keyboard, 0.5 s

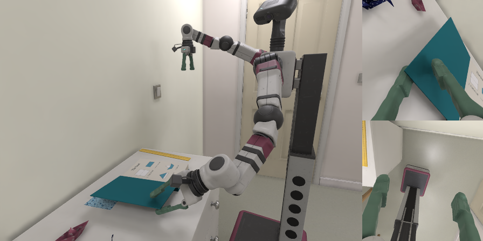R 42 5 1214, 0 100 0, 48 0 88, 100. L -76 371 475, -83 54 14, -37 -73 57, 30. Camera 428, -1 26 96, 100 3 0

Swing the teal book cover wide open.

L> a2 f15 w1 i3 q2 l5 z5
